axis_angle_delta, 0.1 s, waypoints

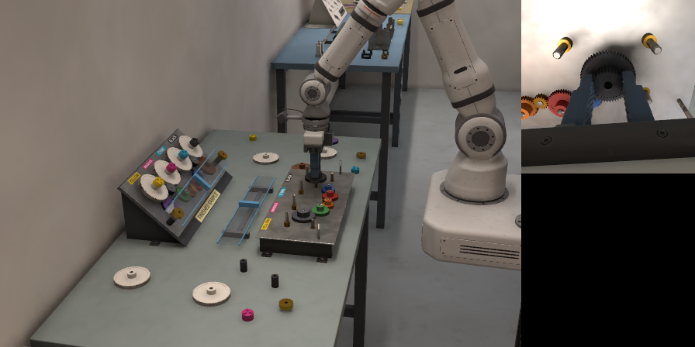R 460 12 94, 0 0 -100, 9 -100 0, 27. Base. Camera 105 1619 823, 28 -87 -41, -96 -29 -3

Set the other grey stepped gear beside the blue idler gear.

position: 0.1 0.0 -0.8; gripper: 0.0
base: 0.0 0.0 0.0
